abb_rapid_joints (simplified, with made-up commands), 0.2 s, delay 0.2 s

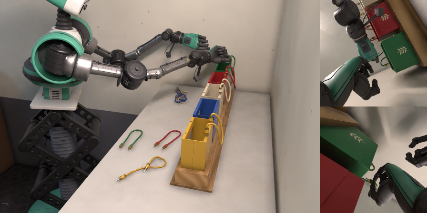R joints 76 -3 -53 40 -8 -11 -34, 822 35 225, 97 -22 -3, 22 98 1, 0, tips 18 35 107, 19 56 108, 7 45 63, -10 43 56, -22 42 51. L joints 53 23 -24 90 36 -44 -75, 730 158 251, 93 24 -27, -25 97 -3, 11, tips 17 -29 107, 17 -65 108, 6 -43 74, -10 -40 66, -22 -39 59. Torso joints 248. Base. Camera 275 -1361 641, 12 90 -42, 99 -14 -1
T_ROB_R: MoveAbsJ [75.7,-2.6,-53.0,39.6,-7.6,-10.6,-33.9], v10, fine, tool0;
T_ROB_R: g_MoveTo 0.2;
T_ROB_R: Set_thumb [18.5,34.9,106.8];
T_ROB_R: Set_index [18.7,55.6,107.5];
T_ROB_R: Set_middle [6.8,44.6,62.5];
T_ROB_R: Set_ring [-10.2,43.0,56.0];
T_ROB_R: Set_little [-21.9,41.8,51.0];
T_ROB_L: MoveAbsJ [53.0,23.4,-24.3,90.0,36.4,-44.5,-75.1], v10, fine, tool0;
T_ROB_L: g_MoveTo 10.6;
T_ROB_L: Set_thumb [17.4,-28.8,106.7];
T_ROB_L: Set_index [17.4,-65.3,107.7];
T_ROB_L: Set_middle [6.5,-43.4,74.5];
T_ROB_L: Set_ring [-9.7,-40.3,65.7];
T_ROB_L: Set_little [-21.6,-39.2,59.3];
Set_torso [248.0];
Set_base [0.0,0.0,0.0];

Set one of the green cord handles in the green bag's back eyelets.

T_ROB_R: MoveAbsJ [75.1,-2.5,-52.5,39.9,-8.0,-10.6,-34.0], v20, fine, tool0;
T_ROB_R: g_MoveTo 0.0;
T_ROB_R: Set_thumb [20.0,47.5,101.3];
T_ROB_R: Set_index [21.8,41.9,97.8];
T_ROB_R: Set_middle [6.7,44.6,62.5];
T_ROB_R: Set_ring [-10.4,42.8,55.6];
T_ROB_R: Set_little [-21.5,41.8,51.0];
T_ROB_L: MoveAbsJ [53.0,23.3,-24.3,89.9,36.3,-44.5,-75.1], v10, fine, tool0;
T_ROB_L: g_MoveTo 10.8;
T_ROB_L: Set_thumb [17.6,-27.8,107.3];
T_ROB_L: Set_index [17.3,-65.0,107.6];
T_ROB_L: Set_middle [6.5,-43.5,74.7];
T_ROB_L: Set_ring [-9.8,-40.2,65.7];
T_ROB_L: Set_little [-21.4,-39.2,59.3];
Set_base [0.0,0.2,0.0];
